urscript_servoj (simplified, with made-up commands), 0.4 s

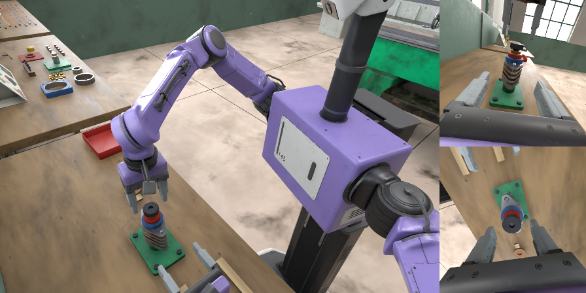R joints 133 8 51 79 -13 -91 156, 526 -33 197, 0 -1 -100, 99 16 0, 62. L joints 86 66 66 112 41 -40 52, 490 93 110, 28 -96 0, -96 -28 0, 83. Torso joints 744. Base. Camera 566 435 718, -33 -71 -62, -92 39 4
right: servoj([2.3275, 0.1455, 0.8883, 1.3763, -0.2344, -1.5914, 2.7285])
right: rq_move(87)
left: servoj([1.5056, 1.1502, 1.1436, 1.9493, 0.7090, -0.7015, 0.9069])
left: rq_move(30)
set_torso([0.744])
set_base([0.000, 0.000, 0.0000])

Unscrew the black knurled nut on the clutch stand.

right: servoj([2.2817, 0.1802, 0.9261, 1.4133, -0.3148, -1.5623, 2.5390])
left: servoj([1.5056, 1.1491, 1.1433, 1.9483, 0.7088, -0.7011, 0.9077])
set_base([0.000, 0.000, -0.0001])
